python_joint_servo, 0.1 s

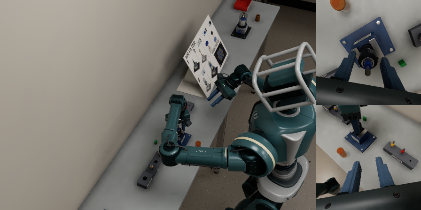R joints 30 29 -25 136 -124 92 -3, 399 -72 192, 40 59 -70, 87 -48 10, 29. L joints 83 30 -89 94 -96 88 -148, 476 107 93, -1 0 -100, 53 85 0, 48. Torso joints 457. Base. Camera -209 1053 1549, 44 -52 -74, -79 -61 -5
right.servo_j([0.532, 0.514, -0.434, 2.366, -2.166, 1.607, -0.052])
right.gripper.move(0.029)
left.servo_j([1.440, 0.525, -1.554, 1.632, -1.680, 1.531, -2.588])
left.gripper.move(0.048)
torso.move(0.457)
base.move(0.000, 0.000, 0.000)

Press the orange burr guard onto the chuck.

right.servo_j([0.512, 0.462, -0.522, 2.361, -2.244, 1.583, -0.028])
right.gripper.move(0.048)
left.servo_j([1.486, 0.530, -1.529, 1.646, -1.638, 1.577, -2.581])
torso.move(0.459)
